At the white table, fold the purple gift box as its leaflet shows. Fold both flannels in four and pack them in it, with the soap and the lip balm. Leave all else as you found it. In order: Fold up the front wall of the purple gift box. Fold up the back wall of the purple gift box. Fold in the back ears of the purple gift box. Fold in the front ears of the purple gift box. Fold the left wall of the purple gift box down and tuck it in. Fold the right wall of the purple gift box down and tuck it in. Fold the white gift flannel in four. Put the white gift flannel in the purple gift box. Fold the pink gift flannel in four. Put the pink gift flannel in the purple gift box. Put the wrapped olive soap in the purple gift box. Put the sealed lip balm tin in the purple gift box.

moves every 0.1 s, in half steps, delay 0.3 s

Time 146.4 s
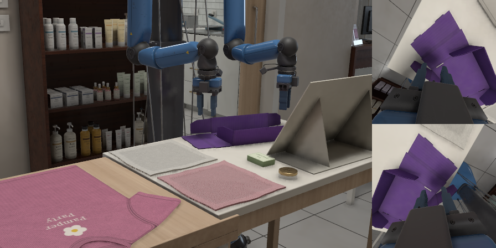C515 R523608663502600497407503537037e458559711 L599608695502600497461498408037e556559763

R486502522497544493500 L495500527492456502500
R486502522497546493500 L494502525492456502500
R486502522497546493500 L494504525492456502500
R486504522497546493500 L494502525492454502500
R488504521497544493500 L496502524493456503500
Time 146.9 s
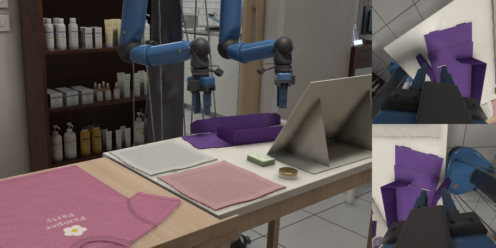C515 R519608669506599492430510571037e449557717 L598608702502599490501490401037e551559771

R487504519497542493500 L497504521493460503500
R488504517497540495500 L496506520492462502500
R490504516497536495500 L495504518494466501500
R491504513497530495500 L496504515495470503500
R494506510497526495500 L498506514495474503500
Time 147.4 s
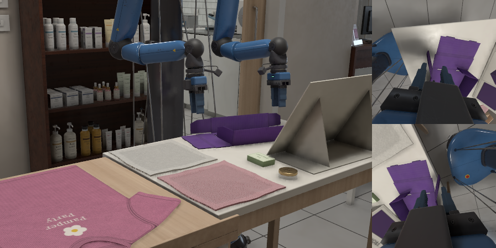C515 R515609675508599485466517593037e440555720 L596609708505599484541483410037e544558779

R495506509498520496500 L500506509496482502500
R498506505499514498500 L500506504498488501500
R498510501500508500500 L501508502500492500500
R499512498500504500497 L500512500500496500497
R501516497 L501516497500498500500
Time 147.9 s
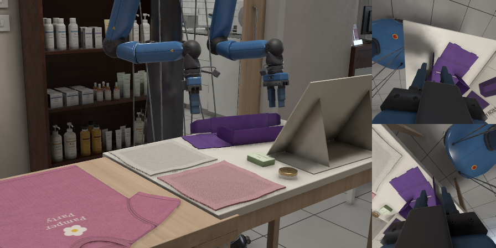C515 R513611678509598481491520598037e435553719 L596611712508598481562480424037e539556784

R501522497500502500500 L501522497500498500500
R503524496 L500524496500498500500
R503524496502502499500 L500526496500498500500
R503524496501502497500 L503524496
R501524497 L503522496498498501500
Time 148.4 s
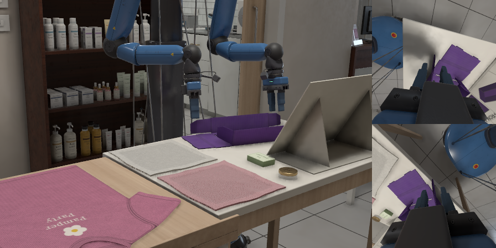C515 R513615677508598481495520598034e435553719 L596616711508598481565480426034e540556784

R501518497 L501518497
R501512497 L501514497
R501508497 L499508498
hold
hold
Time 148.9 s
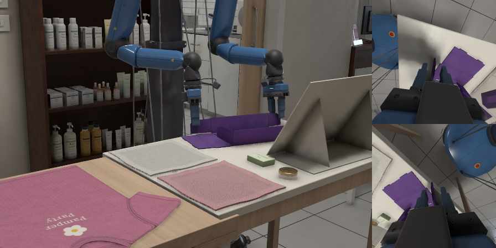C515 R514621676509598481496519598034e436554719 L596622710508598481566480427034e540556783

hold
R500498500500500500495 L500498500500500500495
hold
R501500497500500500495 L500500500500500500495
R501500497500500500495
L500500500502500499495
R500500500500498500500 L500500500502500499495
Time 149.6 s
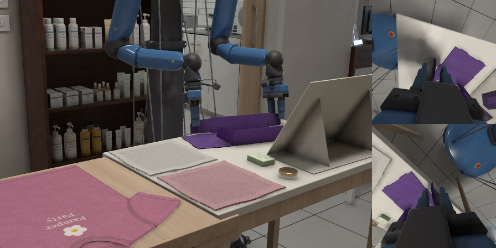C515 R514622676509598481496519598029e437554719 L596622710508598481566480427034e541557783

hold
R500500500 L500498500500500500495
R500498500500500500495 L500498500500500500495
hold
R500500500500500500495 L500500500500500500495
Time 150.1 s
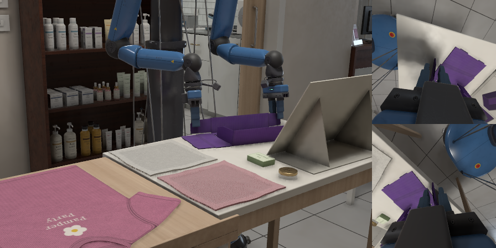C515 R514622676509598481495519598024e437554719 L596622710508598482566481427024e541557783

hold
R500500500500500500495 L500500500500500500495
hold
R500498500500500500497 L500500500500500500497
hold
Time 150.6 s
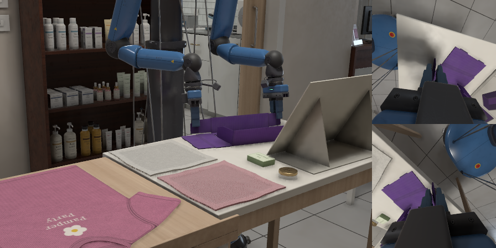C515 R514622676509598481495519598009e437554719 L596622710508598482566481427009e541557783

R500500500500500500497 L500500500500500500497
hold
hold
R500500500500500500504 L500500500500500500504
hold
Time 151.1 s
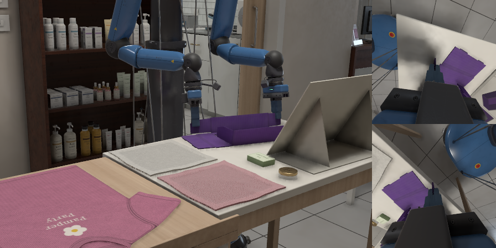C515 R514622676509598481495519598002e437554719 L596622710509598482566481427002e541557782

hold
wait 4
R500498496499492503500 L501498497499508498500
R502498490498482505500 L505498496501516497500
R503496488496470506500 L508496489502526495500
R503496483497462508500 L510496484502536495500
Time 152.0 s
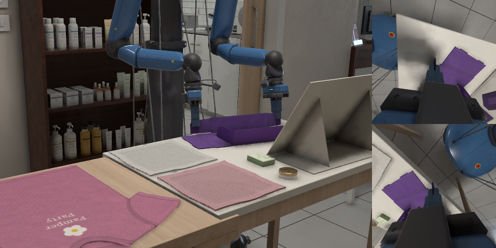C515 R514622676509598481495519598002e437554719 L596622710509598482566480427002e541557783

R508494479495456509500 L510496480503544492500
R509494478496450511500 L509494478505552491500
R513494476496444511500 L506494475506556488500
R517494476494438512500 L504494471506560488500
R521494479494438512500 L500494471506562488500
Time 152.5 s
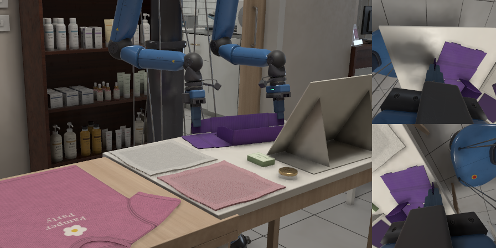C515 R515621672509598481465521591002e440555720 L599621707509598481541479411002e543557780

R524494480494438512500 L497494470506562488500
R525494482494438512500 L493494470506562488500
R526494485494438512500 L489494472506562488500
R529496491494438512500 L485496474506562488500
R531496494493438512500 L483496475504562489500
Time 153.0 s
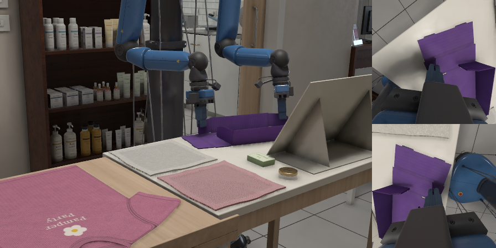C515 R520620666508598482419518556002e447557718 L600620699508598481484483403002e548558775

R530496497494438512500 L481496478504562489500
R530496499494438512500 L477498480506560488500
R530498503494438512500 L476498483506560488500
R528498509494438512500 L475498485506562488500
R528498511494438510500 L472500489506562488500
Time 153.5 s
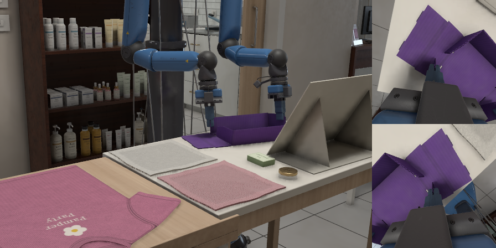C515 R528619663508598481400508500002e453558713 L596619692508598481430492429002e551559772

R527500514494438510500 L472500491506562488500
R524500517494438512500 L471502496507562488500
R522500518494438512500 L471502500507562488500
R518502520496440511500 L473504504506560488500
R515502522495442509500 L474504506506558488500
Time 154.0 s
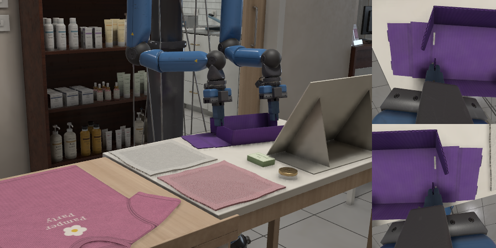C515 R536618666508598481418496444002e458559710 L588618688508598481402504480002e552559772

R511502523495444509500 L477504509506554488500
R508502521495448509500 L479504512506550488500
R504502518497458508500 L484504512505542491500
R501502515498468505500 L489504510503534492500
R498500510499480503500 L496502506502520495500
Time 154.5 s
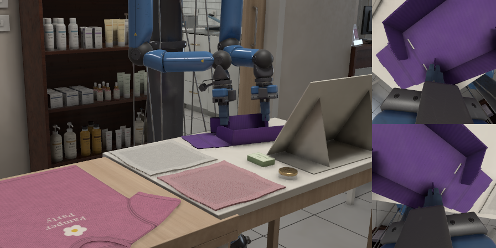C515 R541619672508598481461486409002e460559708 L581619688508598481407514535002e551559776

R496500502500496500500 L502502504501504497500
R494498492501514497500 L510500498501484502500
R492496484502530495500 L517500494500468504500
R490496478505546491500 L525498492497454508500
R485494474506558488500 L530496493496442511500
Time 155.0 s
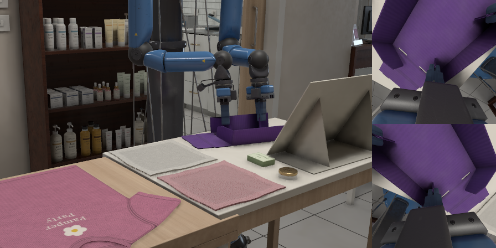C515 R542620675508598481484482403002e460559708 L577620690508598480419518557002e551558778

R480494472505564487500 L532496493496436511500
R476496474505566487500 L536498496496434511500
R475496476505566487500 L536498501496434511500
R473496480506564488500 L533498504496436511500
R473498484504560489500 L530500508496440511500
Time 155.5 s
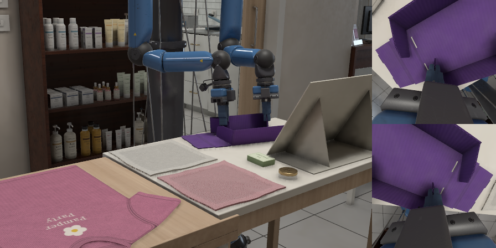C515 R539619669509598481443489419002e460559709 L583619688508598481402511515002e551559774

R474500488504554489500 L527500509495446509500
R479500492503544492500 L522500509497456508500
R483498497504534494500 L517500507498466505500
R488498497502522495500 L512500506499478503500
R495500498501512497500 L506500504498488501500
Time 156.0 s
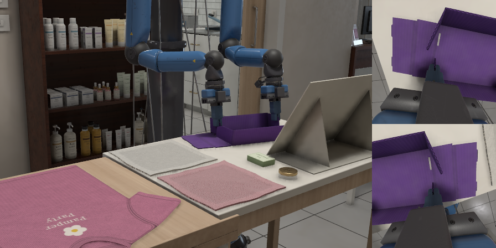C515 R533618664509598481407501463002e456559711 L591618689508598481409499458002e552559772

R497500499 L504500503500494500500
hold
R498500501500500500500 L500500500
hold
hold
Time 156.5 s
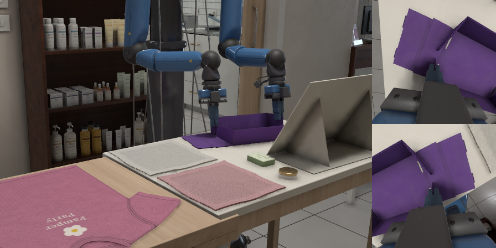C515 R530618663509598481402505482002e455559712 L594619690508598481419495441002e551559772

R500498500
R500498500500500500518 L500500500500500500518
hold
R500500500
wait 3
R500500500500500500507 L500498500500502500507
R499498503 L501498502
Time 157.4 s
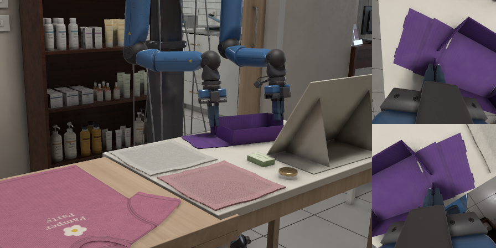C515 R530618663508598481402505482013e455559712 L594619690508598481419495441014e551559772

R498498505500502500507 L499498503500500500507
R496498506500504500500 L500498504500498500500
R496496506 L500496504
R496492506 L498492505
R497486504502500499503 L497486504502500499503
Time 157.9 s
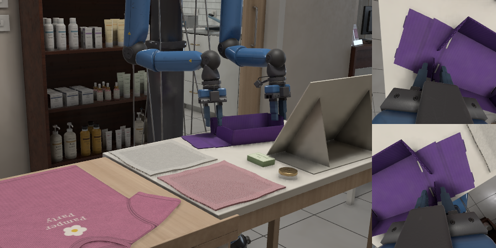C515 R530618664508598481402505483034e454558712 L594618690508598481419495442034e551559772

R499478503503498501500 L497480504
R502474504 L497474504503502501500
R502472504503498501500 L497472504
R499474503503498501503 L498472501503502501503
R501478502501498502500 L498480501503504501500
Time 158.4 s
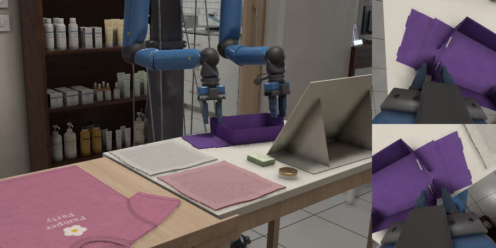C515 R529615665508598482401505484037e454558713 L594615691509598482419496441037e551559773

R500486500503498501503 L501486502503504501503
R491494495505494502500 L510492502504506503500
R481498489505492502503 L521498503504508503503
R471502481507490501500 L534502506506510504500
R463504473507488501504 L543504506509510505504
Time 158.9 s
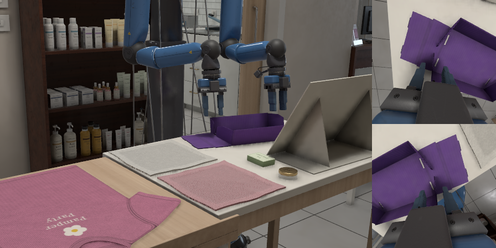C515 R529609666507598484402504482043e455558712 L593609692507598484418496443043e551559772

R462504472507488501500 L548504504508512503500
R464506471507488501503 L548506504506512504503
R468510471508490503500 L543510502507510506500
R473514471508490503503 L539514497507510506503
R477520471510490502500 L537518494509510505500
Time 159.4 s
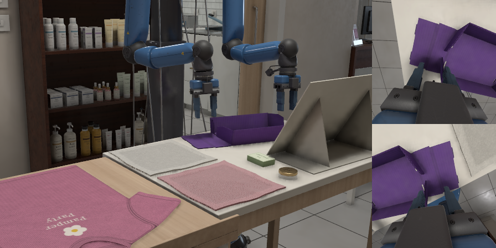C515 R521609660507599491404505472050e455558715 L603610693502599489413496452050e555559765

R480524472509492500504 L536524492508508503504
R485526474505494502500 L528526493506506504500
R489526481503496501500 L520526495504504503500
R495524489502498499500 L511524495
R500522496 L505522496500500500500
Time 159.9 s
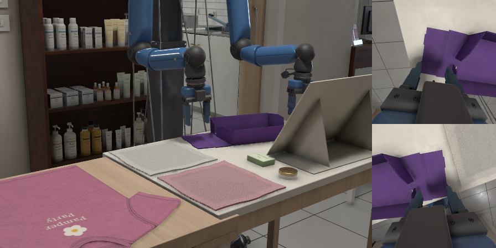C515 R514614652507600501407506464060e459559713 L614614693496600496409495460060e564558755

R501522497 L501522497
R501522497 L501522497
R501522497 L501522497498500501500
R501520497 L501520497
R501516497 L502516499
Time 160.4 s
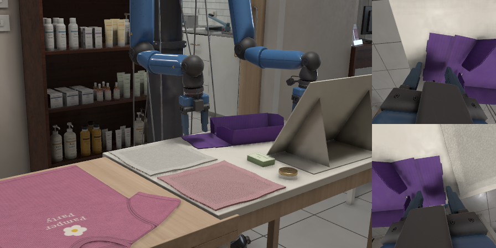C515 R513621649506600503408507462060e461559711 L617621691494600498408494461060e567557752

R500514500 L500514500
R500512500 L500512500
R500510500 L500508500
R500506500 L500504500
L500504500
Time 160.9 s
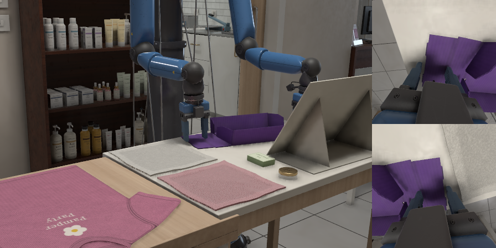C515 R513627648506600503408507462060e462559710 L617627691494600497408493461060e568557751

R500502500
hold
hold
R503500501 L496502497
R504500500 L494502496
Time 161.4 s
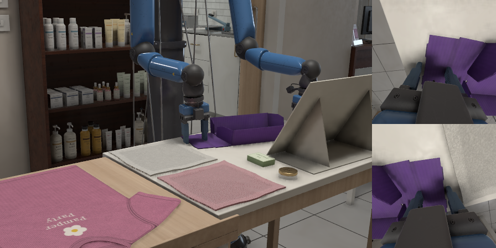C515 R513628648506600502408507462060e462559710 L617628691494600497408493461060e568557751

R504500500 L494502496
R504500500 L494502496
R505500502 L492502497
R505500502 L492502497
R505500502 L492502497
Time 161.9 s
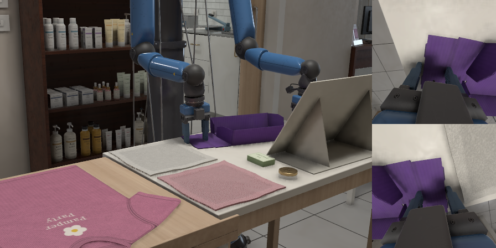C515 R514628648506600502408507462060e462559710 L617628691494600498408494461061e568557751

R505500502
L494502496
hold
hold
R505498502 L495498498
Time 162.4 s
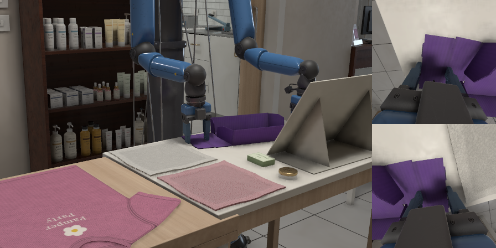C515 R515628648506600502408506462062e462559709 L616628690495600498408494461062e567557751

R505494502 L497494499
R505490502 L497492499
R505488502 L495488498
R505484502 L493484499
R506480504 L492482497
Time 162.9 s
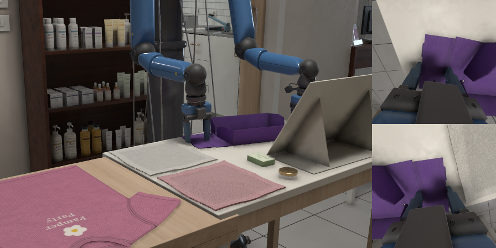C515 R515627648506600502408506462062e462559709 L616628690495600498408494461062e567557751

R508478503 L492478497
R509474505 L489474496
R512472506 L487472495
R514470507 L484472494
R516468506 L482470495
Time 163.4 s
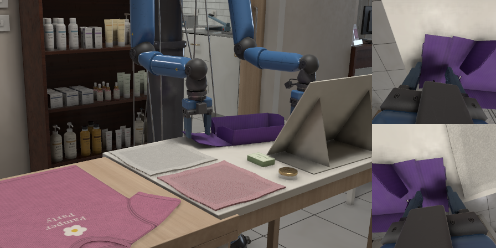C515 R516623649505600502408506462062e462559709 L615623690495600498408494461062e567557752

R519468507 L481470493
R521468508 L479470492
R520470508 L480470492
R522470509 L478470491
R524470509 L476470491
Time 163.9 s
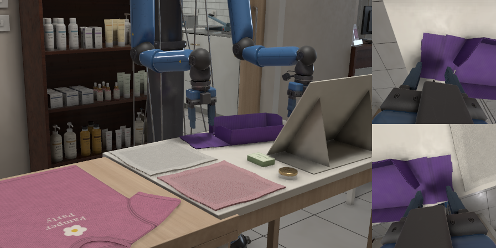C515 R519614650506600502408506462060e463559709 L611614688494600498408494461060e565557752

R524472509 L476472491
R525476510 L475476490
R522480509 L476480491
R519484507 L480484492
R512492506
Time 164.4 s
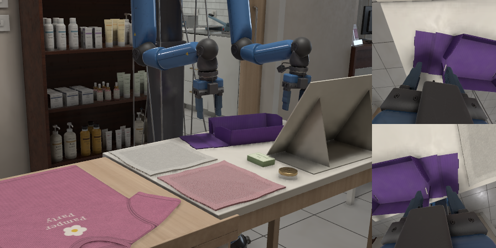C515 R526606653506600502408507462060e465559707 L605607686494600497408493461060e564558753

L497498499
hold
hold
R516500506500500500497 L508504503
R533504513499500503495 L517510507
R546506518498500505500 L524514509
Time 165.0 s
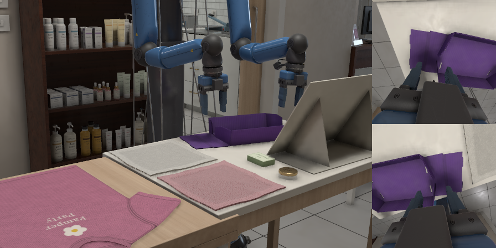C515 R529604654506600503408507462060e466559705 L602604684494600497408493461060e563558753

R552508522498500505496 L528516511
R555510523498500505500 L530520512
R554512521498500505497 L529522510
R549514519 L527522509
R542516518 L523524511
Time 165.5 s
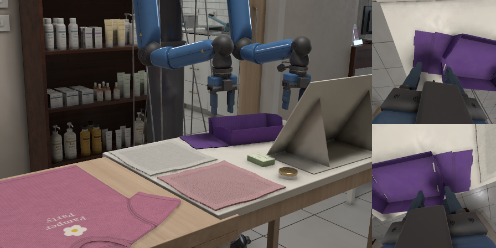C515 R538605658503600501408503462053e471559702 L606607686494600497408493461060e564558753

R534520515500500500500 L518524509
R528524513 L514524507
R525528510 L511524504
R525534510 L506524504
R524536509 L504526503
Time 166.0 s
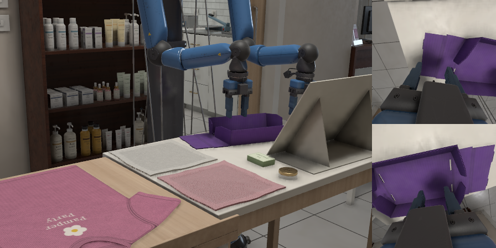C515 R551610663500600500408500462050e480557699 L613614689494600497408493461060e566557752

R521538508 L504530503
R519538507 L504528500
R516534506 L503526501
R510528506 L503522501
R504522505 L500518500
